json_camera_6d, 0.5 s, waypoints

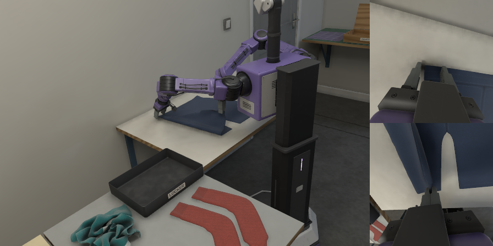R 206 -68 1804, 0 93 38, 71 -27 66, 4. L -161 -54 2032, -22 60 77, 69 -46 55, 50. Base. Camera 900, -10 -88 -46
{"right": {"position": [0.206, -0.068, 1.804], "rotation": [-0.708, -0.270, 0.653, 0.706, -0.266, 0.656], "gripper": 0.004}, "left": {"position": [-0.161, -0.054, 2.032], "rotation": [-0.690, -0.652, 0.314, 0.691, -0.465, 0.554], "gripper": 0.050}, "base": [0.000, 0.000, 0.000]}

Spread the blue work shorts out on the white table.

{"right": {"position": [0.206, -0.068, 1.804], "rotation": [-0.708, -0.270, 0.652, 0.706, -0.265, 0.657], "gripper": 0.002}, "left": {"position": [-0.160, -0.050, 2.034], "rotation": [-0.690, -0.653, 0.314, 0.691, -0.465, 0.554], "gripper": 0.050}, "base": [0.000, 0.000, -0.001]}
